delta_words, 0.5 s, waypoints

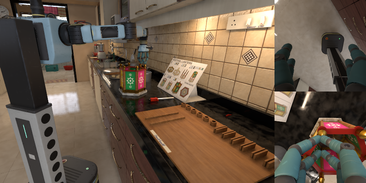R 50 164 1211, 1 100 -1, -63 0 -78, 0, tips 19 -5 131, 19 6 130, -19 8 131, -19 -4 131. L -675 56 1301, 0 100 0, 95 0 -32, 112, tips 19 66 131, 19 -66 131, -19 -66 131, -19 66 131. Base. Camera 415, 0 32 95, 100 -1 0

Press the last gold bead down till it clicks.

R left 33 up 9 away 83 tipaway 0t500508497i500487495m500486494r500513493 L left 1 near 1 tipaway 0 B500500500
